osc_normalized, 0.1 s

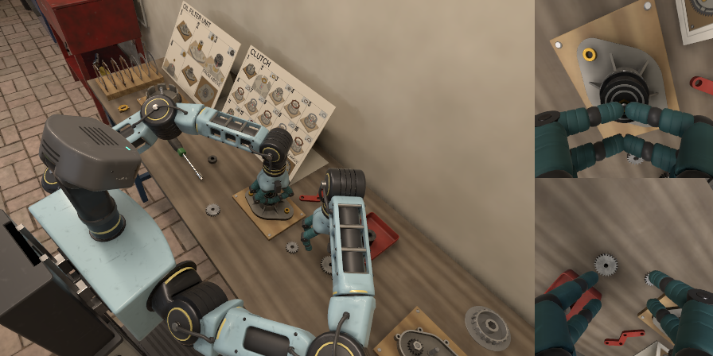R 395 -318 141, 0 0 -100, -55 84 0, 55, tips 18 -36 131, 19 35 131, -19 35 131, -19 -35 131. L 449 -105 66, 0 0 -100, 84 -54 0, 0, tips 19 9 108, 19 -8 108, -19 -6 107, -19 5 107. Base. Camera -21 -451 850, 51 40 -76, 66 -75 5

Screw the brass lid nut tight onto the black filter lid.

[0.000, 0.000, 0.000, 0.000, 0.000, 0.000, 0.02, 0.000, 0.000, 0.000, 0.000, 0.000, 0.000, 0.000, 0.000, 0.000, 0.000, 0.000, 0.000, -0.012, 0.022, 0.000, 0.000, 0.002, -0.341, 1.00, 0.000, -0.007, -0.007, 0.000, 0.006, 0.000, 0.000, 0.000, 0.000, 0.000, 0.000, 0.000, 0.000, 0.000, 0.000]
